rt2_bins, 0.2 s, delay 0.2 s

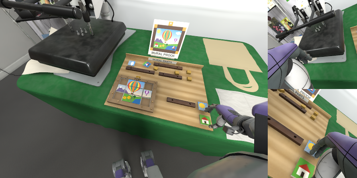R 183 -423 44, 0 1 -100, 86 -50 0, 62, tips 15 8 124, 24 86 126, 7 85 125, -10 40 66. L 357 239 408, 0 0 -100, -100 0 0, 96, tips 15 12 123, 21 -106 124, 4 -106 125, -13 -107 122. Base. Head -16 57. Camera 157 -19 520, 53 -15 -84, -28 -96 0

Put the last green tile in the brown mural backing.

0 128 128 127 128 128 128 88 128 128 128 128 128 128 128 128 128 128 128 128 128 128 128 128 128 128 0 128 128 128 128 128 128 128 128 128 128 128 128 128 128 128 128 128
